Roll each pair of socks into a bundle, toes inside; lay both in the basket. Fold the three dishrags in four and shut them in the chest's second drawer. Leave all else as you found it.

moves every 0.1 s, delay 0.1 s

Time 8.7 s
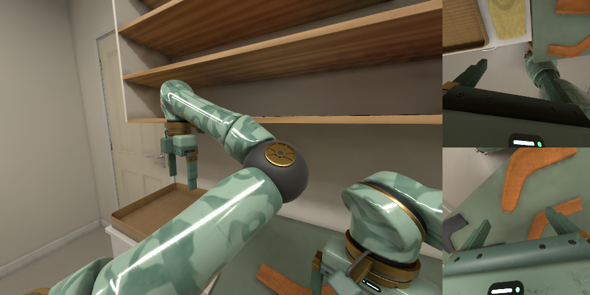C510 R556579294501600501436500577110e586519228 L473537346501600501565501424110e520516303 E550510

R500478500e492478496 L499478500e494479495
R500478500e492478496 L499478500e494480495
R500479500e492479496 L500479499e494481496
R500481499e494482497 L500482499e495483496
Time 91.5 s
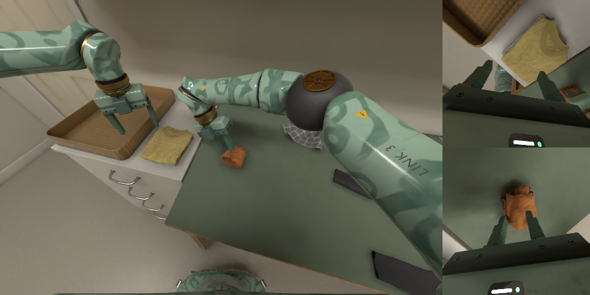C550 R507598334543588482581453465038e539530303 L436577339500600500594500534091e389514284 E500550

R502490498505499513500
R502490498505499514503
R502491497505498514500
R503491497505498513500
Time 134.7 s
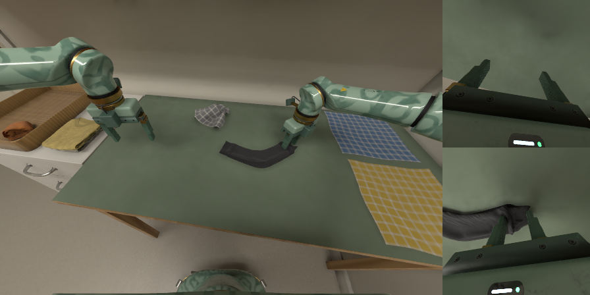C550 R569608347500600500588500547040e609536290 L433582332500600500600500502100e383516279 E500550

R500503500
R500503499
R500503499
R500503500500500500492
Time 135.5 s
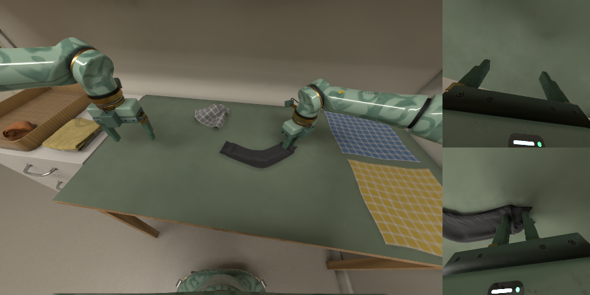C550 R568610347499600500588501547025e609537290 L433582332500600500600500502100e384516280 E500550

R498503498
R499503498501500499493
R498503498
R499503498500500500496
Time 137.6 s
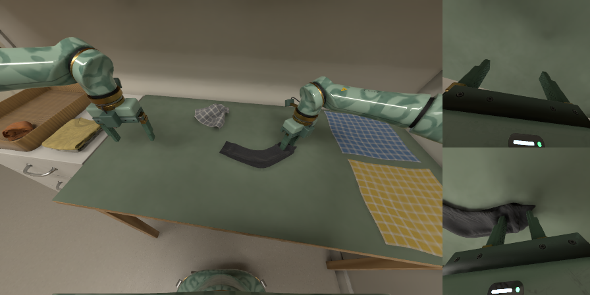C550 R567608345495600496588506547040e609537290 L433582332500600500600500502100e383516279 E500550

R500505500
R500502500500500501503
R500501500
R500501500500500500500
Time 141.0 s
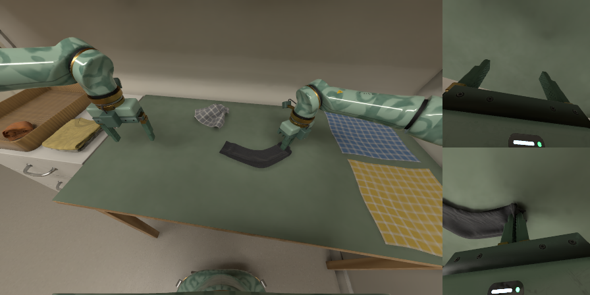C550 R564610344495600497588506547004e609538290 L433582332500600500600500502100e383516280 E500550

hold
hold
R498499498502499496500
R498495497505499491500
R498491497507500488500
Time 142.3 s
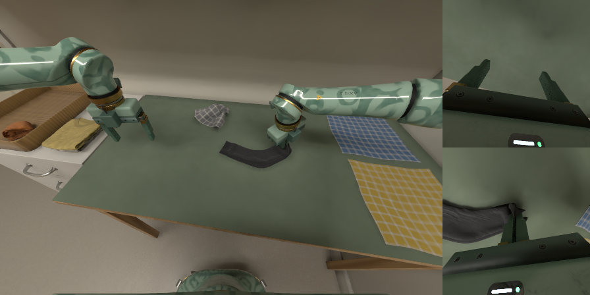C550 R560603342529594516583467545004e602529295 L433582332500600500600500502100e383516279 E500550

R494498496505500490500
R493499496505500491500
R493499496505500491500
R493499495505500491500
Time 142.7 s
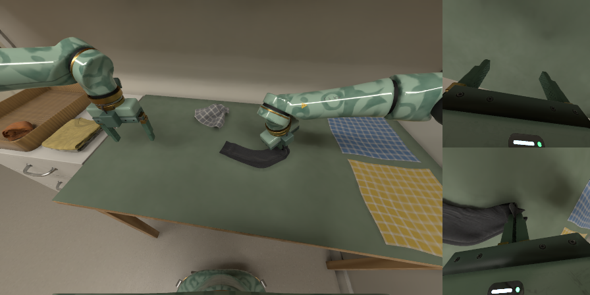C550 R557602341541588522578453542004e595526298 L433582332500600500600500502100e383516279 E500550

R493500495505500490500
R493501495505500490500
R492503495504500491500
R491504494504500492500
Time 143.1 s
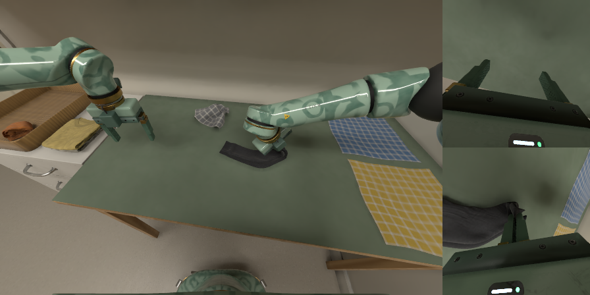C550 R554602339553580528570440538004e587524301 L433582332500600500600500502100e383516279 E500550

R491504494504500492500
R493505495504500494500
R494506496503500496500
R494507496502500497500
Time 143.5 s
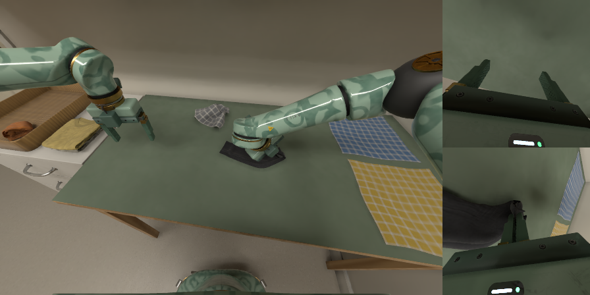C550 R551604337560573532564431535004e577525304 L433582332500600500600500502100e384516279 E500550

R495507496502500497500
R497504497501500498500
R499501499
hold
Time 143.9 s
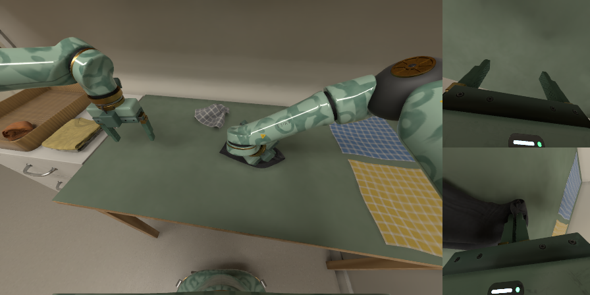C550 R549606336563570534562429533004e573527305 L433582332500600500600500502100e383516279 E500550

hold
R499499500500501499500
R499498500501501499510
R500497501501500499504
R502496501500500500500
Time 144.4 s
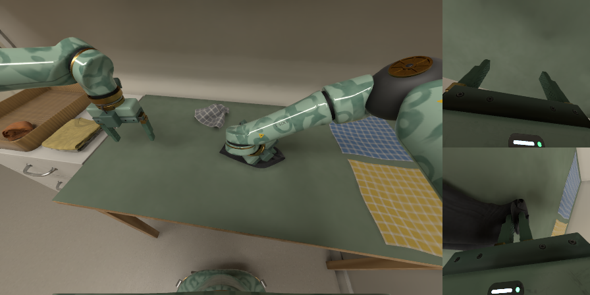C550 R549606336564569534561428532013e572527305 L433582332500600500600500502100e383516279 E500550

R503497501
R503497501500500500510
R502497500
R501497500500500500513
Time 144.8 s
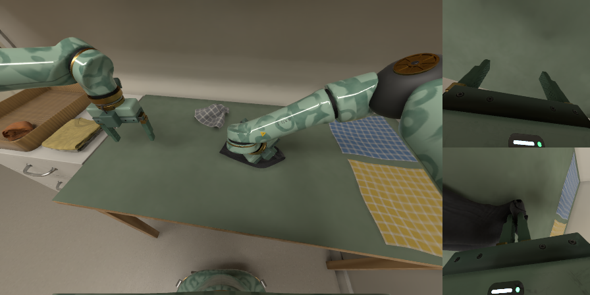C550 R550605337564569534561428533016e573526305 L433582332500600500600500502100e383516279 E500550

R501498500
R501498500
R498496498
R495494496
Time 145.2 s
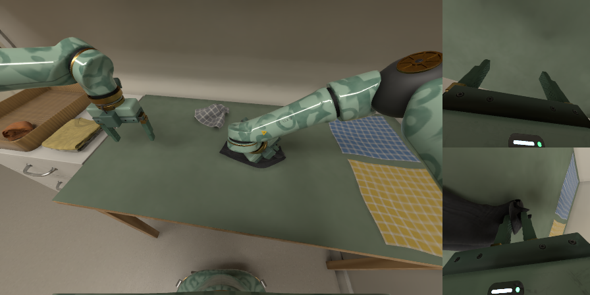C550 R550604337564569534561428533020e573525305 L433582332500600500600500502100e383516279 E500550

R493493496
R492494496500500500504
R492494495
R493493495500500501504
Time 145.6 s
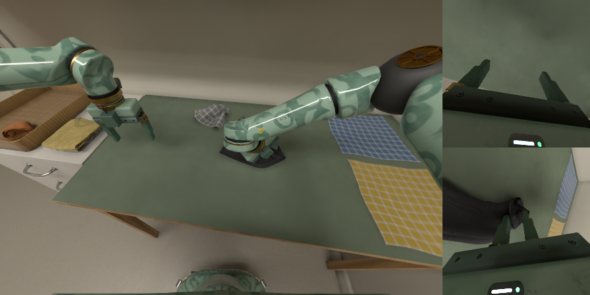C550 R547602335564570534561428533024e571524305 L433582332500600500600500502100e383516279 E500550

R497493498497500506500
R501494500493500512504
R503494501491500516500
R503494501491500517504
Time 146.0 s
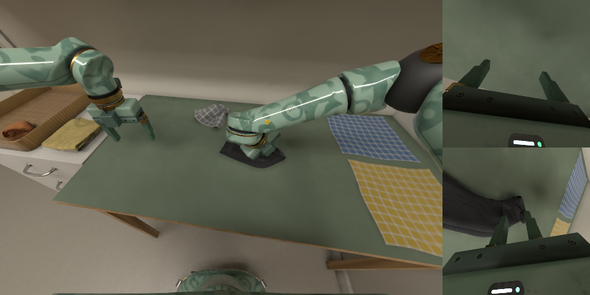C550 R546599335555578529569438537032e576522304 L433582332500600500600500502100e383516279 E500550

R503493501491500517500
R503493501491500517504
R502492501491500516500
R503493502492500516500
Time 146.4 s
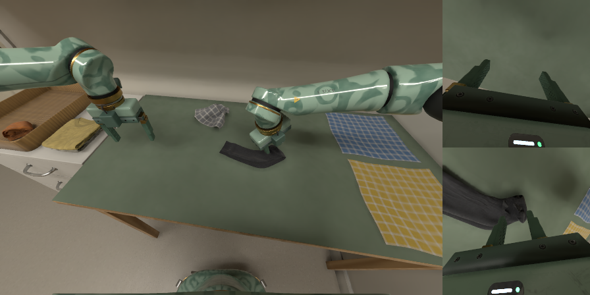C550 R547596335534592518581462544040e591524300 L433582332500600500600500502100e383516279 E500550

R506496504492500516500
R510499505493500515500
R512501506493500514500
R512501506493500514500
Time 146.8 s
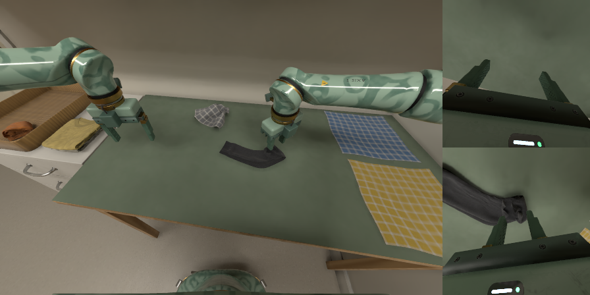C550 R550595337513599507587485547040e601528295 L433582332500600500600500502100e383516279 E500550

R512501506492500514500
R511500506493500513500
R507500504496500509500
hold
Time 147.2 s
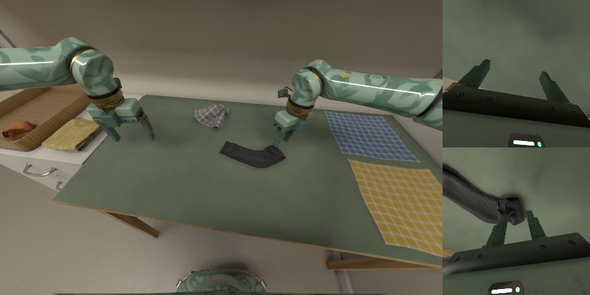C550 R555596340494600497588507547040e608532291 L433582332500600500600500502100e383516279 E500550

hold
hold
hold
R500504498498500502500
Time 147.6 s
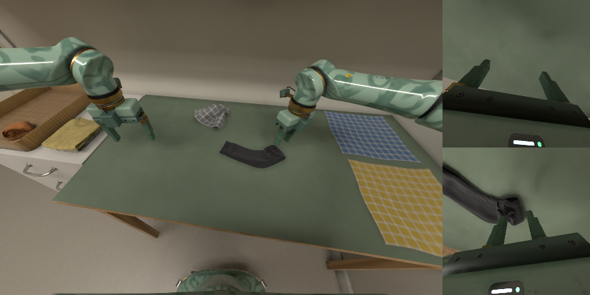C550 R555596340492600496588509547040e609533290 L433582332500600500600500502100e383516279 E500550

R500509496497500504497
R500512496497501505500
R500512496497501504500
R499511497498500503500
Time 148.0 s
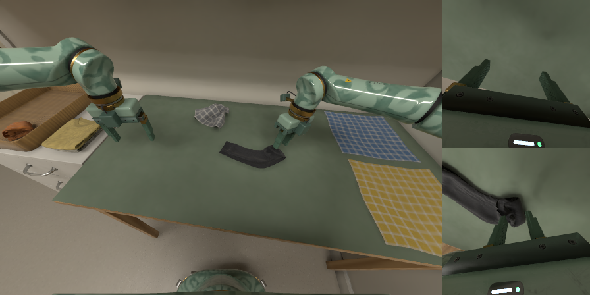C550 R555600339487599492588515546037e610535289 L433582332500600500600500502100e383516279 E500550

R499510498
R499509499
R500509499
R500510499
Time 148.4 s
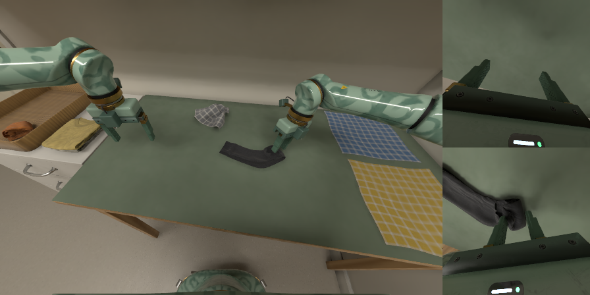C550 R555604338485598491587517546037e610538289 L433582332500600500600500502100e383516279 E500550

R500509500
R499506500
hold
hold
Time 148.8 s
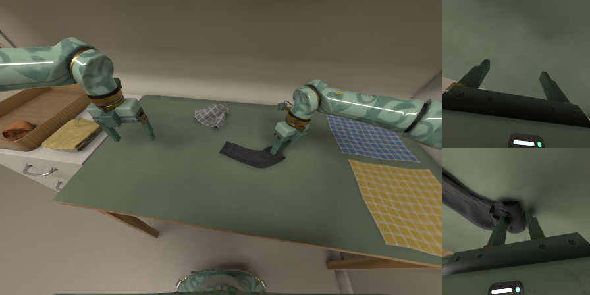C550 R555608338485598491587517546037e609540289 L433582332500600500600500502100e383516279 E500550

hold
R500500499
R500501499
R500502499
hold
R500502500
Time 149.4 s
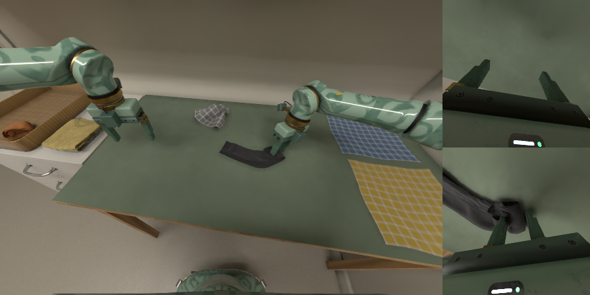C550 R555608338485598491587517546037e609540289 L433582332500600500600500502100e383516279 E500550

R499502500
R499502499
R500502499
R500501499500500500491
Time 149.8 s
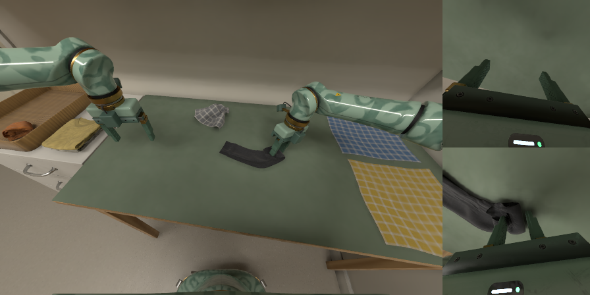C550 R554609338485598491587517546037e609541289 L433582332500600500600500502100e383516279 E500550

R498501499
R497501498500500500484
R498501498
R499501498501500499490
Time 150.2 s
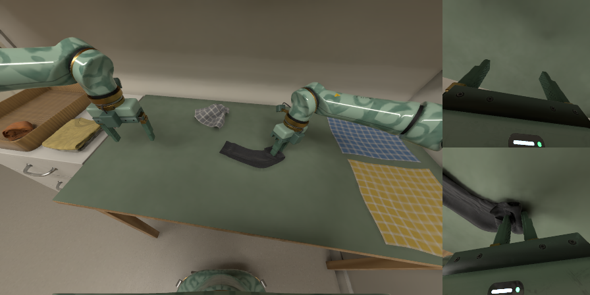C550 R554609338485598491587518546022e609541290 L433582332500600500600500502100e384516280 E500550

R498502498500500499490
R498502498500500500495
R498502498
R498502498500500500495
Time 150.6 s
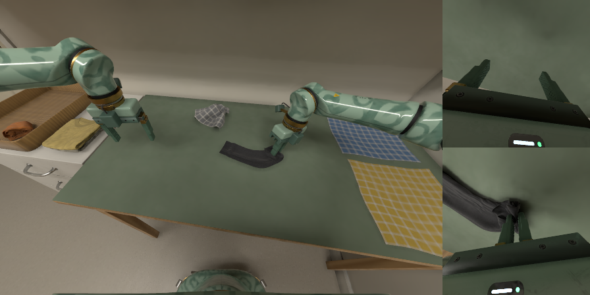C550 R553609337485598492587517546010e609541290 L433582332500600500600500502100e384516280 E500550

R498502498500500499495
R498502498
hold
R499501498
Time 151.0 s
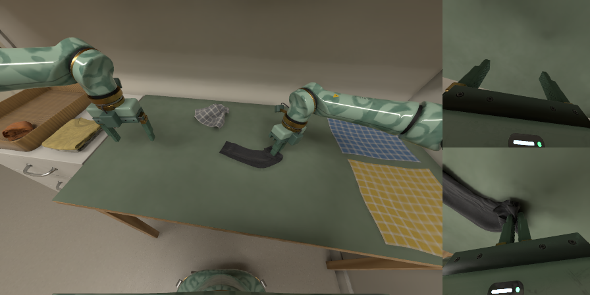C550 R552609337486599492587516546008e609541290 L433582332500600500600500502100e383516280 E500550

hold
hold
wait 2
R498498499501500497500
R496494499504501493500
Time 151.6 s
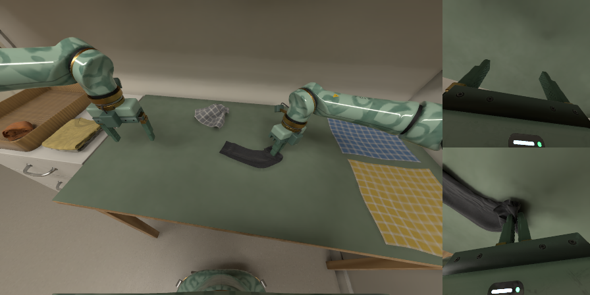C550 R552609337486599492587516546008e609541290 L433582332500600500600500502100e383516280 E500550

R496491499505501490500
R496491499505501489500
R496491499505502489500
R495493498506503489500
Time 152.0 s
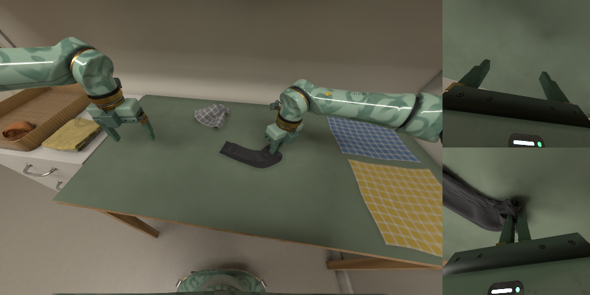C550 R550605337500600499589500545008e606537292 L433582332500600500600500502100e383516280 E500550

R494493496506503488500
R495493496505503488500
R495493497505503488500
R494494497505503488500
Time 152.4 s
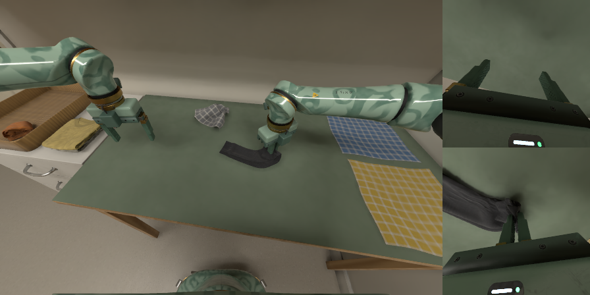C550 R548602336516598507590482541008e600532296 L433582332500600500600500502100e383516279 E500550

R493495496505504488500
R492497496505505488500
R492498496505505488500
R492499496504505488500
